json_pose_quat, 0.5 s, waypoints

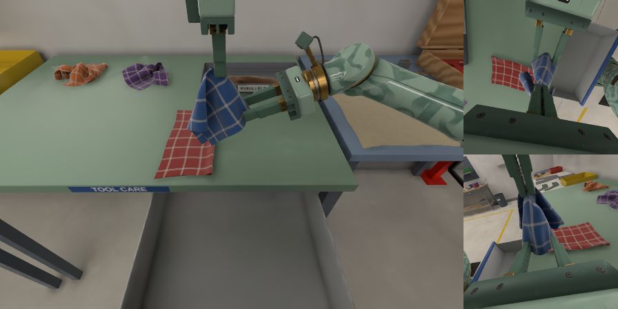R 576 -35 1021, -3 93 -37, 100 3 0, 41. L 573 21 1107, 0 0 -100, -100 -4 0, 3. Base. Head 0 46. Camera 185 0 1284, 69 0 -72, 0 -100 0
{"right": {"position": [0.576, -0.035, 1.021], "rotation": [0.402, -0.576, -0.596, -0.391], "gripper": 0.041}, "left": {"position": [0.573, 0.021, 1.107], "rotation": [0.001, 0.720, -0.693, 0.002], "gripper": 0.003}, "base": [0.000, 0.000, 0.000], "head": [0.001, 0.802]}

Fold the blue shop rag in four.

{"right": {"position": [0.575, -0.017, 1.014], "rotation": [0.402, -0.575, -0.596, -0.390], "gripper": 0.042}, "left": {"position": [0.573, 0.022, 1.107], "rotation": [0.001, 0.720, -0.694, 0.001], "gripper": 0.000}, "head": [-0.002, 0.803]}
